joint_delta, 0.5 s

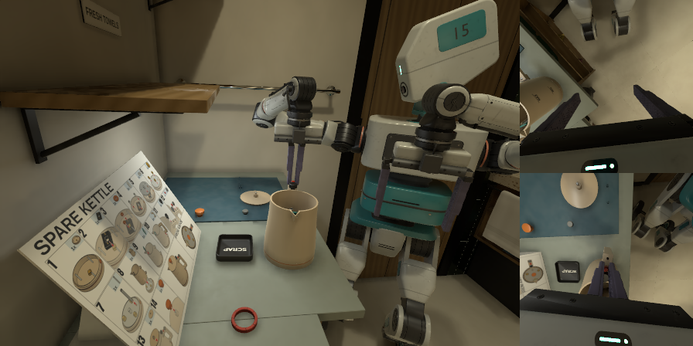R joints 125 70 -97 113 111 -109 25, 363 -340 984, 0 0 -100, -34 94 0, 11. L joints 110 3 -84 75 -73 101 -106, 439 -37 981, 0 0 -100, 0 100 0, 128. Torso joints 244. Base. Camera 1043 -163 1261, -86 -36 -35, -40 91 5

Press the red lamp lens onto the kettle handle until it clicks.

R479506493508481522495489 L499498499497500500498500 B500500500
